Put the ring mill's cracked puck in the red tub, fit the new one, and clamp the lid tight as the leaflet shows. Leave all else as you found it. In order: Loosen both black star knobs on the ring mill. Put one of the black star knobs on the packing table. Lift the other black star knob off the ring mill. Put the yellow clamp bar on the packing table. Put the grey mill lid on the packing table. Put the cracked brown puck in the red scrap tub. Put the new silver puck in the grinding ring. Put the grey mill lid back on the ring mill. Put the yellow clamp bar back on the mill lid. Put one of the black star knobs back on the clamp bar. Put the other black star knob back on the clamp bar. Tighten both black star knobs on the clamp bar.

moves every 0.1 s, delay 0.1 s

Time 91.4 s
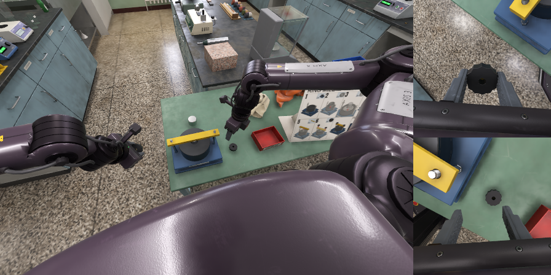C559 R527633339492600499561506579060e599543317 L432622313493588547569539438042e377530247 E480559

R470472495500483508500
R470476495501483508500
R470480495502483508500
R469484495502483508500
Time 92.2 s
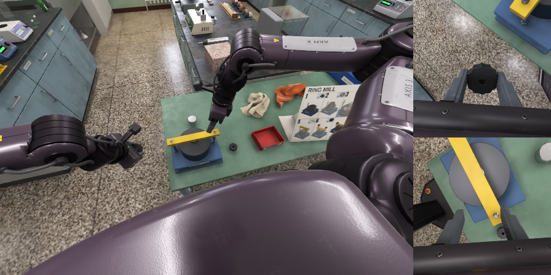C559 R501614336472596492511511599054e591537322 L432621313493588547569539438042e378529246 E480559

R470493495504484509500e489496507
R471494495505485509500
R475495495504487508500
R481496496503489506500
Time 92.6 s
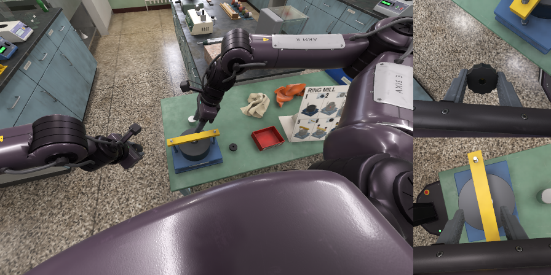C559 R487611334461592490486504599054e586537325 L432622313493588547569539438042e378530246 E480559

R490498498502494503500
hold
hold
hold
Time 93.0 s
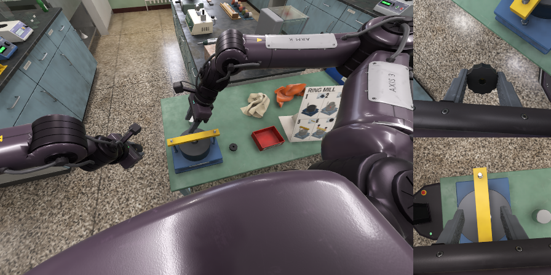C559 R482610333458590489475500597054e584537326 L432622313493588547569539438042e378530246 E480559

hold
hold
R501500499
hold
R501500499
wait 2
R502510499
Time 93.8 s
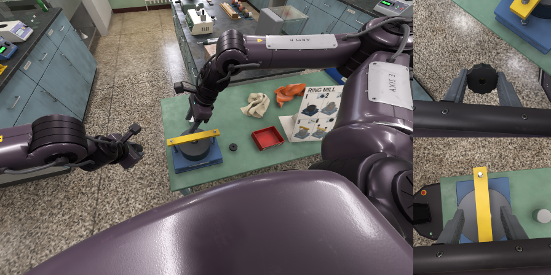C559 R482610333458590489475500597054e584537326 L432622313493588547569539438042e378530246 E480559

R503522499
R505532500
R505536500
R504532500
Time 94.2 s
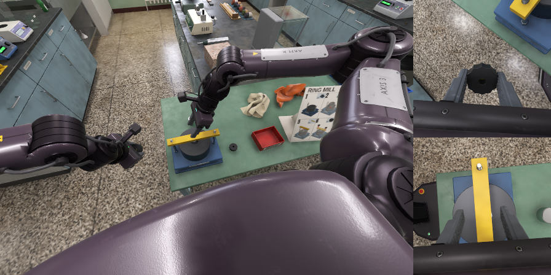C559 R483621333458590489475501597054e584541326 L432622313493588547569539438042e378530246 E480559

R503525500
R502519499
R501514499500500501460
R501509499500500501460
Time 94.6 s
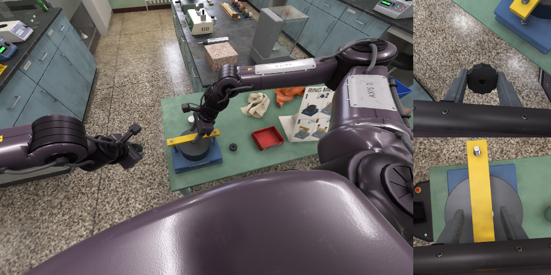C559 R484632333457590489475500597054e584546327 L432622313493588547569539438042e378530246 E480559

R500504499501500500460
hold
hold
R501499499500500500460
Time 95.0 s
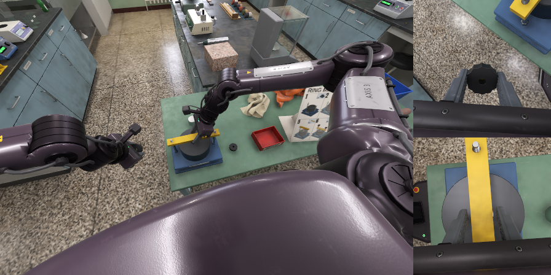C559 R484634334457590489475500597035e584548327 L432622313493588547569539438042e378530246 E480559

R501499499500500500468
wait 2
R501487499
R501473499e502486498
R501457501500501501500e505480496 Le500498500
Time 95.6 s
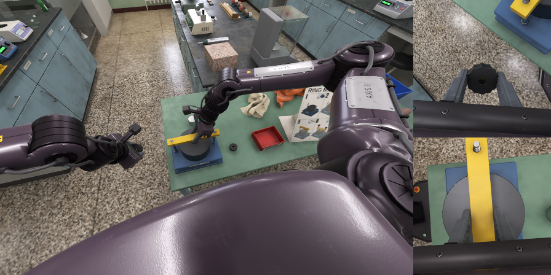C559 R485633333458590489475500597031e584547327 L432622313493588547569539438042e378529246 E480559

R506447502500503500500
R516450510500507499500
R526464517500512499500
R532484524500516499500
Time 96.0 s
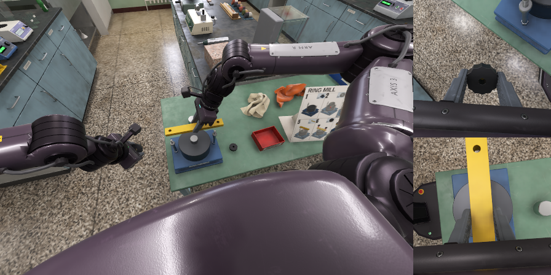C559 R488613336458590492481500598031e589539324 L432622312493588547569539438042e378529246 E480559

R536503526500518499500
R538518527500519499500
R538525526501519499500
R537530524501518500500
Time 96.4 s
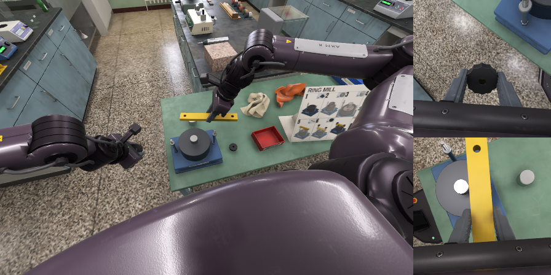C559 R503614347459591502507501600031e599541316 L432622313493588547569539438042e378529246 E480559

R535532523501518500500
R532536522501516501500e511508489
R529539520501515501500
R525542517501513501500
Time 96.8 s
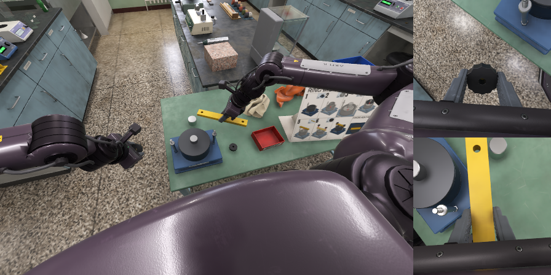C559 R518630358461591514534500594031e606546310 L432621312493588547569539438042e377529246 E480559

R521545514501511501500
R517548511501508501500
R512548508501506501500
R507545504501504501500
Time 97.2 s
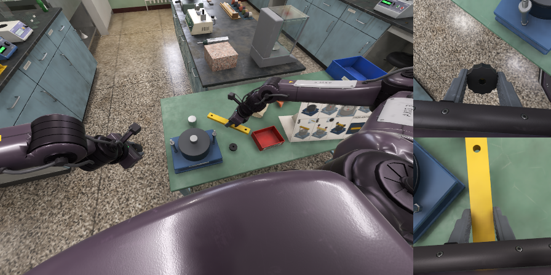C559 R528651365463590521549500587031e606552309 L432621312493588547569539438042e377529246 E480559

R502538501
R500528499
R498519498501500501522
R498509498e492502507
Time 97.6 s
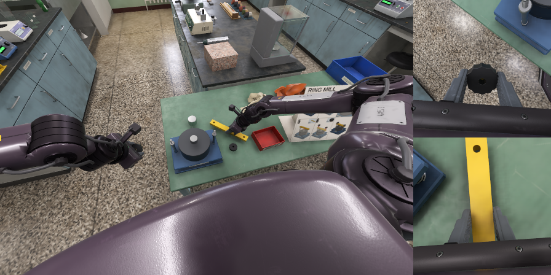C559 R531669367463590523553500585031e602558313 L432621312493588547569539438042e377529246 E480559

R498502498e494501505
hold
R501501497
hold
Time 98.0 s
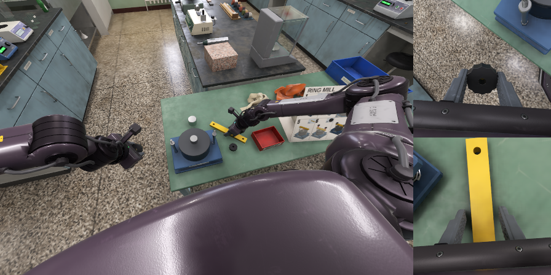C559 R530673367463590524553500585053e600560315 L432622313493588547569539438042e378529247 E480559

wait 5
R499499499
hold
R499498499
hold
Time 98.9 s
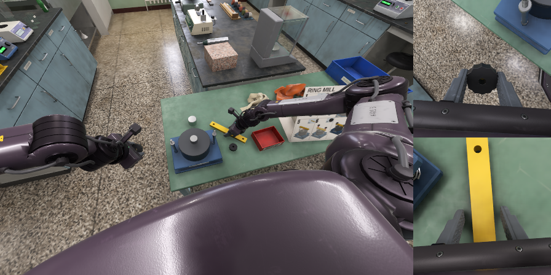C559 R530673367463590524553500585053e600560315 L432622313493588547569539438042e378529246 E480559

hold
R499485499
R499470499
R499458498
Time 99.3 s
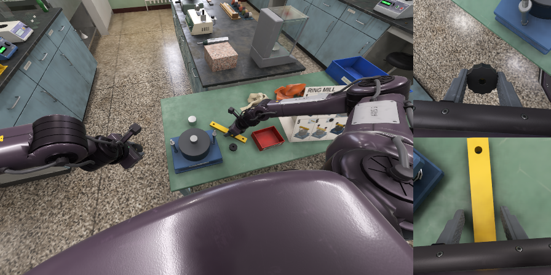C559 R530670367463590524553500585053e601559314 L432622313493588547569539438042e378529246 E480559

R497451496
R493447494500501499500
R489447492499502499500
R484450489499503500500
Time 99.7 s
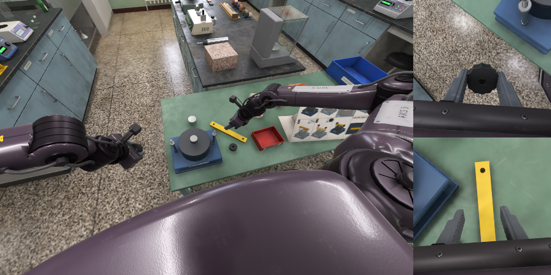C559 R528650366463590524553499585053e607552308 L432622313493588547569539438042e377529247 E480559

R479453485500504500503
R473459480500505500500e493489508
R467465476500505500500e487487514
R462475473500506500500
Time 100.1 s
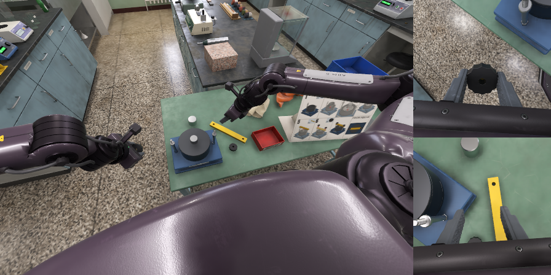C559 R519630360464590526558500581053e608548308 L432622313493588547569539438042e377529247 E480559

R460485471500507500500
R457493470500508501500
R457500469500508501500
R459504470500507501500e451495532
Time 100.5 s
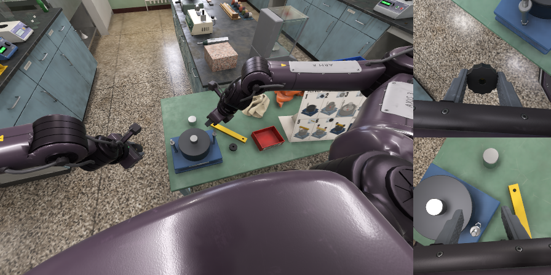C559 R502622348467589530567500575056e597544318 L432622313493588547569539438042e378529247 E480559

R463507472501507501500
R471507478501505501500
R481506485500503500500
R492502493500502500500
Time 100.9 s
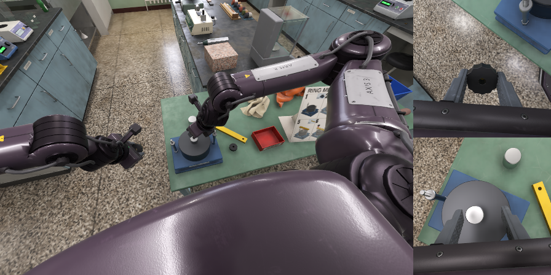C559 R486625336469589534574500568056e578544330 L432622313493588547569539438042e378529247 E480559

R498500497
hold
hold
hold
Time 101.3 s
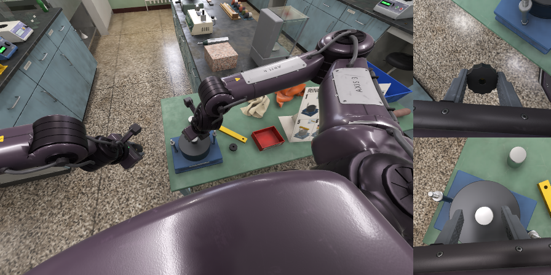C559 R484626334469589535575500566056e573544331 L432622313493588547569539438042e378529247 E480559

hold
R501500499
R502500500
hold
hold
